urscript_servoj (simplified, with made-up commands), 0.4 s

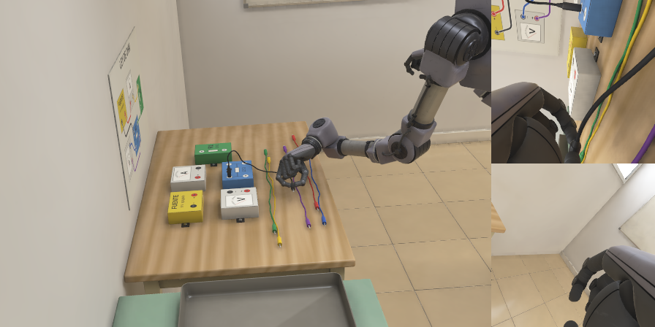R joints 1 14 131 0 -84 14, 469 -341 210, 20 -8 -98, 97 -15 21, 11, tips 16 28 108, 23 65 109, 5 44 74, -11 40 66, -27 38 59. L joints 17 -7 61 -73 -93 53, 443 368 48, -52 55 -65, -57 -79 -22, 0, tips 15 -35 108, 22 -56 110, 5 -45 63, -12 -43 56, -28 -40 51. Torso joints 599. Base. Camera -698 1595 918, 67 -61 -42, -69 -72 -6
right: servoj([0.0144, 0.2395, 2.2809, 0.0037, -1.4594, 0.2495])
right: rq_move(226)
right: set_thumb([0.016, 0.028, 0.108])
right: set_index([0.023, 0.065, 0.109])
right: set_middle([0.005, 0.044, 0.074])
right: set_ring([-0.011, 0.040, 0.066])
right: set_little([-0.027, 0.038, 0.059])
left: servoj([0.2927, -0.1266, 1.0573, -1.2755, -1.6182, 0.9212])
left: rq_move(255)
left: set_thumb([0.015, -0.035, 0.108])
left: set_index([0.022, -0.056, 0.110])
left: set_middle([0.005, -0.045, 0.063])
left: set_ring([-0.012, -0.043, 0.056])
left: set_little([-0.028, -0.040, 0.051])
set_torso([0.599])
set_base([0.000, 0.000, 0.0000])

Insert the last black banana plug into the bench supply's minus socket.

right: set_little([-0.027, 0.038, 0.058])
left: servoj([0.4403, -0.0172, 1.1706, -0.9633, -1.5664, 0.9255])
left: set_thumb([0.017, -0.043, 0.105])
left: set_index([0.022, -0.048, 0.106])
left: set_ring([-0.012, -0.042, 0.056])
left: set_little([-0.027, -0.039, 0.051])
set_base([0.000, 0.000, 0.0001])
